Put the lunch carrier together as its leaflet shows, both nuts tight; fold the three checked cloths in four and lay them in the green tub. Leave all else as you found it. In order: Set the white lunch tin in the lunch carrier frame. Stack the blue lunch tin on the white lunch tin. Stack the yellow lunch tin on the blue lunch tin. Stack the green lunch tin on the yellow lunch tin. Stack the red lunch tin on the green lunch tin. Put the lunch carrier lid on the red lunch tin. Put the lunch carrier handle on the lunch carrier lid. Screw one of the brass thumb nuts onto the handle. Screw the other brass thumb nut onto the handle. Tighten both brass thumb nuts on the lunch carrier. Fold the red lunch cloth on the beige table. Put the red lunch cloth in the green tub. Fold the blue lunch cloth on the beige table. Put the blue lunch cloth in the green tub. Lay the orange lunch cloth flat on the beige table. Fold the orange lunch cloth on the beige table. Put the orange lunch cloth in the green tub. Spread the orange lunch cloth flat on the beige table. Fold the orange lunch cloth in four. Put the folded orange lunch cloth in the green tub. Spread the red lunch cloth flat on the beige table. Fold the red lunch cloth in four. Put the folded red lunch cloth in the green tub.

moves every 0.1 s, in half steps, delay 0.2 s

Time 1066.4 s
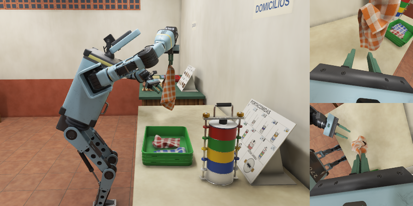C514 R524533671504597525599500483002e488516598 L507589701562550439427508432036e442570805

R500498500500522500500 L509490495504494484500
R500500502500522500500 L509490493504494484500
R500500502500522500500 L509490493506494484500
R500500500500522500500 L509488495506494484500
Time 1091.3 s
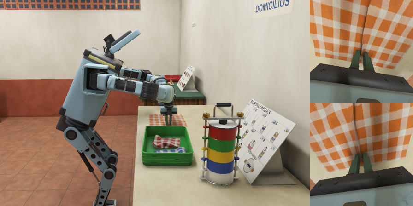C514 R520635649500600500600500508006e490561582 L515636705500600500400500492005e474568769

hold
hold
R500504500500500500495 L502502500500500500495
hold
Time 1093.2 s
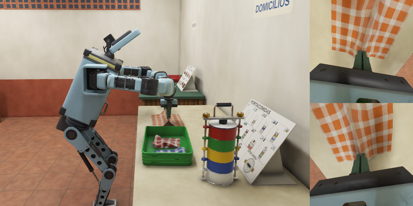C514 R521621649500600500600500508002e490554580 L515622705500600500400500492002e474561770

R514454501 L516454502
R514458501e503474508 L516456502
R516456502 L518456500
R516456500 L518456500
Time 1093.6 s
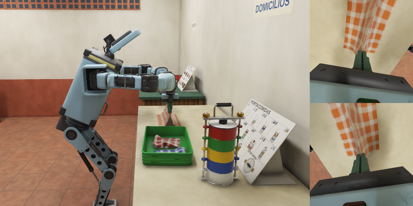C514 R523612649500600500600500507002e490550580 L518612706500600500400500492002e475556770

R516458502 L518458502
R516462502 L516462502
R514468501 L514466501
R508478501 L510476501
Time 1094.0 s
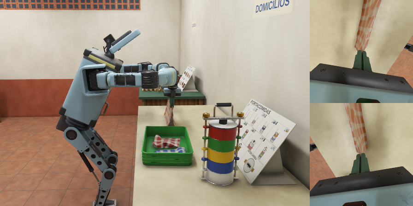C514 R526602650500600500600500507002e490545582 L522603706500600500400500492002e476552768

R504486500 L506486501
R502494500
R502498500
hold
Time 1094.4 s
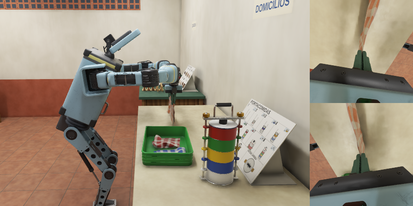C514 R528598650500600500600500507002e491543583 L524598706500600500400500492002e476549767

hold
hold
hold
hold
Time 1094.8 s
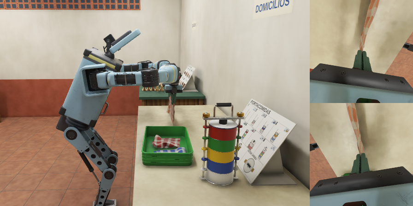C514 R528598650500600500600500507002e491543583 L524598706500600500400500492002e476549767

hold
hold
hold
hold
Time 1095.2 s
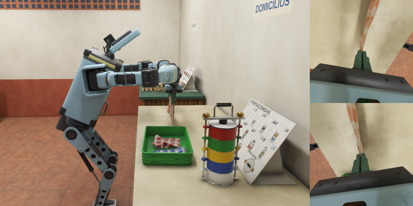C514 R528598650500600500600500507002e491543583 L524598706500600500400500492002e476549767

hold
hold
hold
hold
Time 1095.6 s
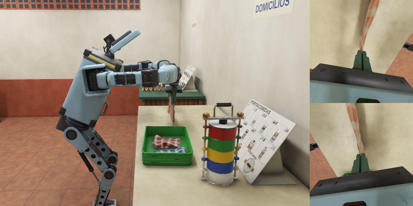C514 R528598650500600500600500507002e491543583 L524598706500600500400500492002e476549767

hold
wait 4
R498504500 L500504500
R498508500 L498508500
R496514500 L496514500
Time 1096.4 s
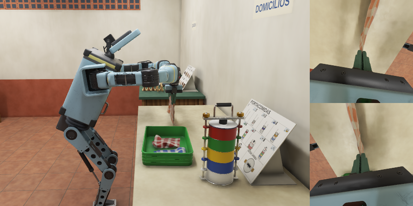C514 R528598650500600500600500507002e491543583 L524598706500600500400500492002e476549767

R492518499 L492520499500500498500
R486522499500500498500 L486522499500500496500
R478522498500500496500e495502485 L478522498500500496500e495504514
R472520497501500494500 L472520499501500494500
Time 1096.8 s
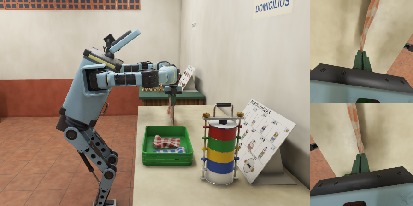C514 R527601650500600500600500507002e490545582 L522602706501600500400501492002e476551768

R470516497501500492500 L470516499499500492500
R468518497501500492500 L470518499501500492500
R470520499501500492500 L472520497501500492500
R474522497501500492500 L474522497501500492500
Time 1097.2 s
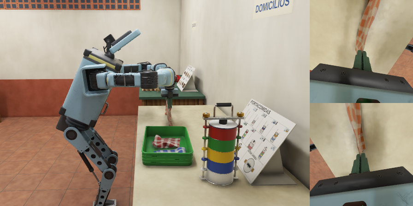C514 R522605649505600500600495507002e489545579 L517606706505600500400505492002e474552771

R476524498501500490500 L476524500501500492500
R476526500501500490500 L476528498501500490500
R476526500501500490500 L476528498501500490500
R476526498501500490500 L478528500501500490500
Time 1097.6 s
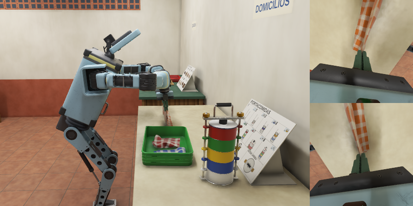C514 R516610649512599501599488507002e488547575 L511610705511599501401512493002e473554775

R476528498499500490500 L478526500499500490500
R476528498499500490500 L476528498499500490500
R474526499501500490500 L476528498501500490500
R474526497501500490500e496508496 L476526498501500490500e498508502
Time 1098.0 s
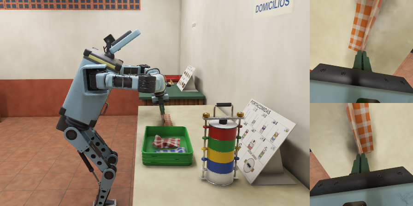C514 R510617648520598501598480507002e487551573 L506617705520598501402520493002e471559777

R476526498501498490500 L476524500501500490500
R476526498501500490500 L476526500501500490500
R476526498501500490500 L474528497501500490500
R474524497501500490500 L474526497501500490500
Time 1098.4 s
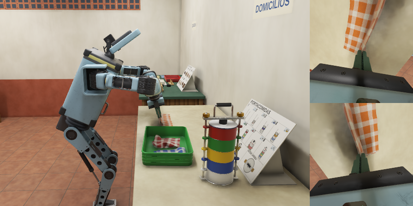C514 R504622648528596502596472508002e486554572 L500623705528596502404528493002e470561778

R472524497501500490500 L474524499501500490500
R472524499501500490500 L474522499501500488500
R472522499501500490500 L472522497501500488500
R476518498501500490500 L476520498501500490500
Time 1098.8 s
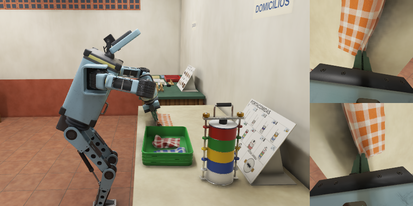C514 R499628647535594502593465507002e486558572 L495629704535594503407535493002e469566778

R480514498501500492500 L480516498501500494500
R486510499501500494500 L486510499500500496500
R492506499 L490506501500500496500
R496504500
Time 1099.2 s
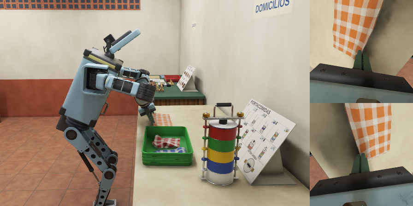C514 R494632647541591503591459507002e485562573 L490632704541591503409541493002e469569778

hold
hold
hold
hold
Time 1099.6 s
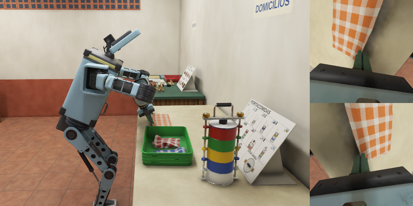C514 R493632647542591503591458507002e485563573 L489633704542591504410542493002e469569778

hold
R496496500500500500531 L498498500500500500531
R494494499 L494496499
R496496500 L494496499
R496498500
R496496500 L498496498
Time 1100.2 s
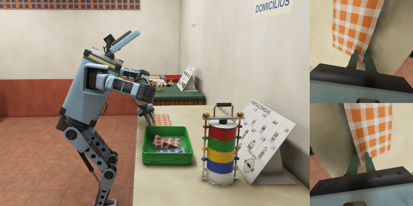C514 R492631647542591503591458507028e485562573 L488632704542591504410542493028e469569778

R498494500 L496492500500500502500
R496486500500500504500 L494486499500500504500
R492480499499500506500e502482502 L492480499499500506500
R490474499499500506500e502478502 L490474499499500508500
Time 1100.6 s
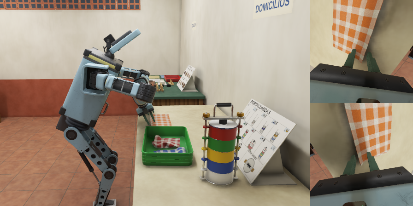C514 R491630647541591503591459507033e486562572 L487630703541591503409541493033e469569778

R490472501499502508540e504476500 L490470501499500508500
R494474503499506508540 L491468509497500508500
R497476506501510508540 L492466517495498510500
R503482512503518508528 L497462532493494511500e478468542
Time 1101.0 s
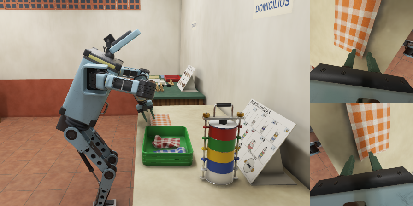C514 R489624647536593502593464505058e486557573 L485624704536593502407536492033e469565780

R507490515503524506500 L499460544491492511500
R510494519503528506500 L502458555487490511500
R512496521505532507500 L502458559485490512500
R512498521505534507500 L504456561485490512500
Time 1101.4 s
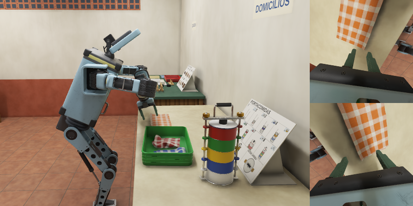C514 R491621650531595499595469488086e488556576 L485615713528596497405527485033e461559791

R512498519505534507500 L504456561487490513500
R514498522505534507500 L502458559487490513500
R514498522505534507500 L502458559487488513500
R512498521505534507500 L504458559487488513500
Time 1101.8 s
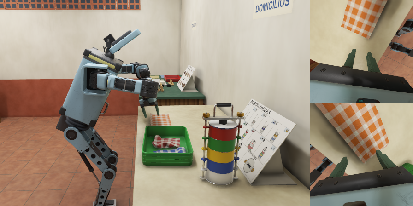C514 R493621655525597496590475463086e490558582 L485606726519597488404516475033e447554805

R512498521505534507500 L504458557487490513500
R514496524506532505500 L503462551489492511500
R514496522504532504500e508500523 L502468542489492509500
R512496521503532506500e508500523 L501478530493494505500
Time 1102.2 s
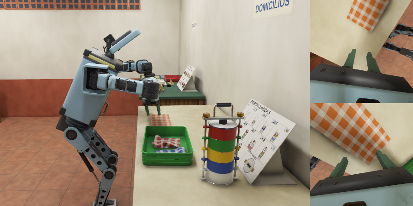C514 R496620660519598494578481440086e491560587 L486597738512597479406504467033e434551812

R514496522505534507500e506504521 L502486520496496504500e483490504
R512498521505534507500e504506519
R512498523505534507500
R512498523505532507500
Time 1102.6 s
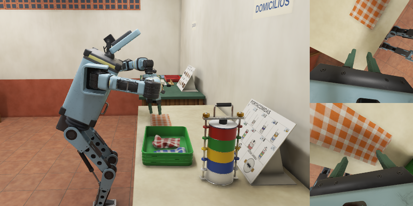C514 R499619664514599493563486424086e493561590 L486593743510597476407500463033e430550814

R514498524505532507500
R514496524506534505500
R512496523506534505500
R512496523505534507500
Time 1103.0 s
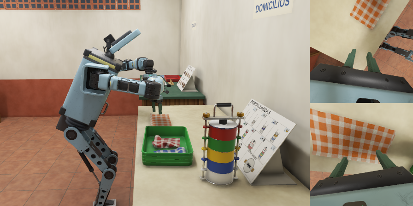C514 R501619669507600495543492410086e493562595 L486593743510597476407500463033e430549814

R514498522505532507500
R512498519506528505500
R508498517506524505500
R507498513504518502500
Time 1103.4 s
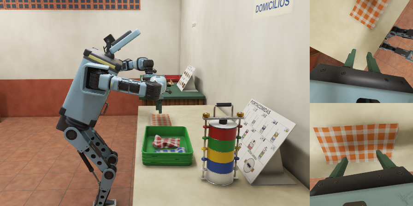C514 R504618674502600497519497402086e494564599 L486593743510597476407500463033e430549814

R505498507502510502500
R502500504500504500500
hold
R500500500500500500500
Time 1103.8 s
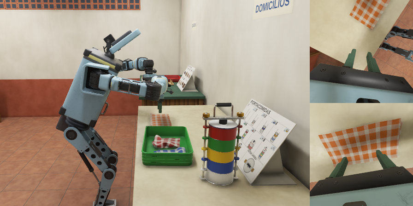C514 R505618676500600500508500400086e494565601 L486593743510597476407500463033e430549814

hold
hold
R500504500
R502512500
R502522498e498504498
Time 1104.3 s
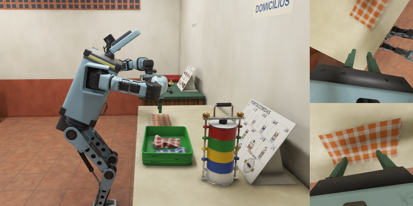C514 R505618676500600500508500400086e494565601 L486593743510597476407500463033e430549814

R502530498500502500500e498508498
R502538498e496516500
R502544498500502500500e496522500
R504540498
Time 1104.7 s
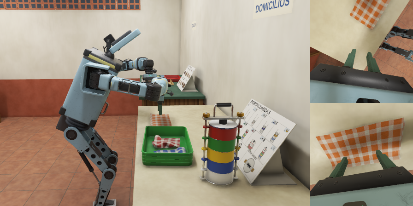C514 R506622676500600499507499400086e494566601 L486593743510597476407500463033e430549814

R502536498500502500500
R502526500
R500524498
R500518500
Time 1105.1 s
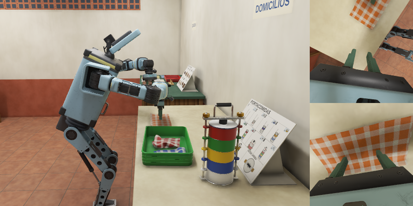C514 R506631675500600499506499400086e493571601 L486593743510597476407500463033e430550814

R502514500
R500508500
R500504500
R500502500
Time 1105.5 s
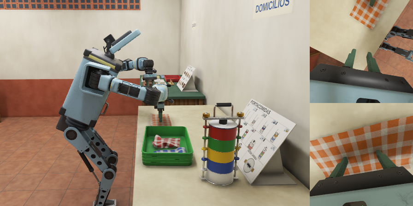C514 R507635675500600499505499400086e492573601 L486593743510597476407500463033e430549814

hold
hold
R500504500
hold
hold
R500504500500500500490
R500504500500500500490
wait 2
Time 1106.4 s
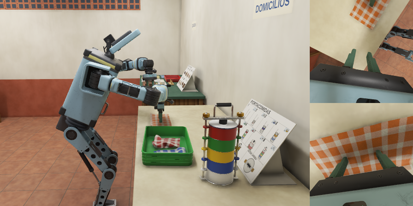C514 R507635675500600499505499400076e492573601 L486593743510597476407500463033e430549814

R500504500500500500492
hold
hold
hold
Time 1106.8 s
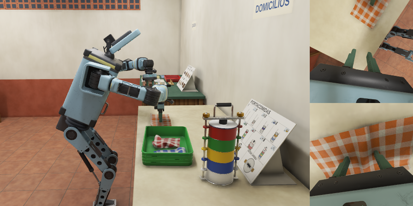C514 R507635675500600499505499400068e492573601 L486593743510597476407500463033e430549814

R498504500500500502493
hold
hold
hold
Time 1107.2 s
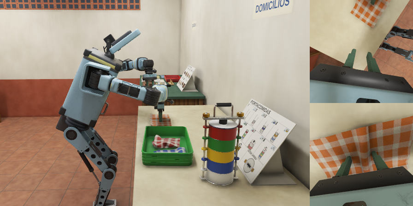C514 R507635675500600499505499400061e492573601 L486593743510597476407500463033e430549814

R500504500500500500492
hold
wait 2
R500504498500500500492
hold
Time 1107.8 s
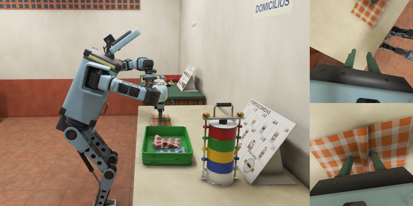C514 R507635675500600499505499400053e492573601 L486593743510597476407500463033e430549814

hold
hold
R500504500500500500493
hold
hold
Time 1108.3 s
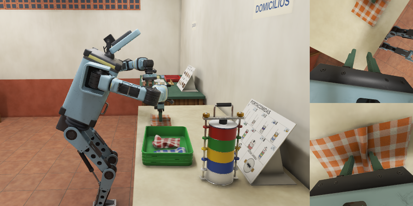C514 R507635675500600499505499400039e492573601 L486593743510597476407500463033e430549814

hold
R500504500500500500491
hold
hold
hold
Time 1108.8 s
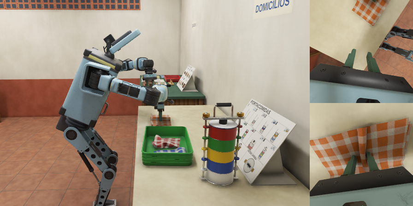C514 R507635675500600499505499400030e492573601 L486593743510597476407500463033e430549814

R498504500500500502493
hold
R500504500
hold
R500504500500500500492
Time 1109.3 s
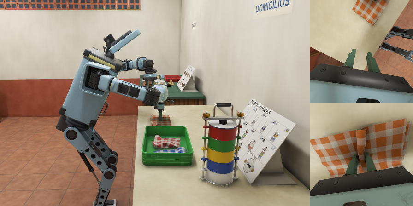C514 R507635675500600499505499400024e492573601 L486593743510597476407500463033e430549814

hold
hold
hold
R498504500500500500493
hold
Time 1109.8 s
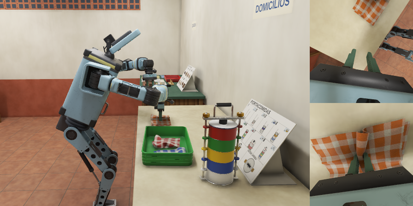C514 R507635675500600499505499400016e492573601 L486593743510597476407500463033e430549814

hold
hold
R500504498500500500494
R500504498500500500494
hold
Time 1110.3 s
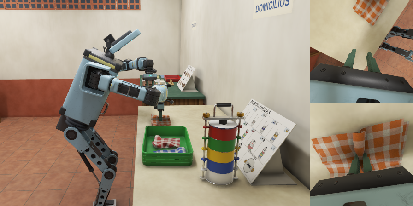C514 R507635675500600499505499400005e492573601 L486593743510597476407500463033e430549814

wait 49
R500502500
R500498500
R500490500
R500482500
R500476500
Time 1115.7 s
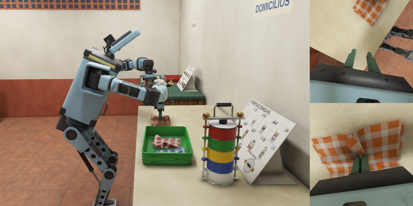C514 R507635675500600499505499400004e492573601 L486594743510597476407500463033e430550814

R500472500
R500470500
R500470500
R500466500e504476498
